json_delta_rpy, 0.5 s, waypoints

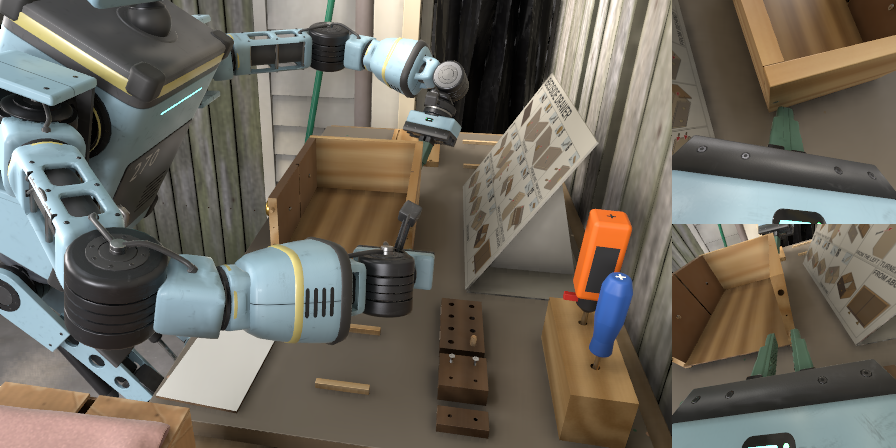R 573 -134 90, 2 94 -35, 100 -2 0, 20. L 576 248 84, -29 -52 -80, -87 49 0, 0. Base. Camera 618 -916 551, -16 87 -46, 98 18 0

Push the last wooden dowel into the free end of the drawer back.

{"right": {"position": {"x": 44.6, "y": -53.5, "z": 52.6}, "rotation": {"roll": -33.5, "pitch": 0.1, "yaw": 0.0}}, "left": {"position": {"x": -0.9, "y": -2.7, "z": 54.0}, "rotation": {"roll": -0.6, "pitch": 0.0, "yaw": 0.1}}, "base": {"forward": -0.1, "left": 0.0, "turn_left": 0.0}}
